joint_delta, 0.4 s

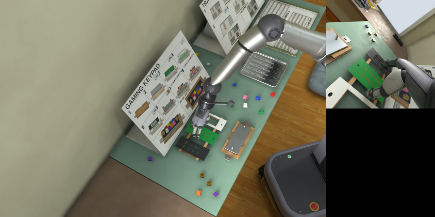R joints 126 20 9 88 35 -19 -87, 578 -147 42, 0 0 -100, 76 65 0, 62, tips 12 2 105, 20 77 105, 6 77 105, -8 34 56. Torso joints 746. Base. Camera 776 497 1312, -5 -53 -85, -96 25 -10

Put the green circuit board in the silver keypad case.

R486508510495496506487499t500501500i500500500m500500500r500500499 B500500500
